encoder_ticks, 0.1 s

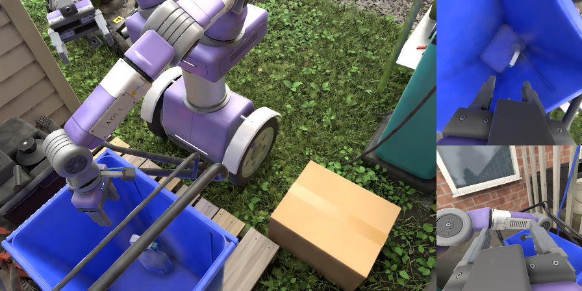R joints -34 27 -16 126 -54 -59 23, 449 131 963, 43 90 0, 90 -43 -6, 82. L joints 13 67 16 51 -40 65 -46, 620 234 649, 2 2 -100, -84 -54 -3, 56. Torso joints 20. Camera 707 697 1362, -43 -41 -80, -61 79 -7
1657,2359,1861,3482,1439,1378,2304,82,2191,2808,2231,2634,1591,2787,1526,56,20

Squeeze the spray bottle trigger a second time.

1657,2359,1861,3482,1439,1378,2304,82,2175,2775,2232,2596,1615,2855,1541,56,20
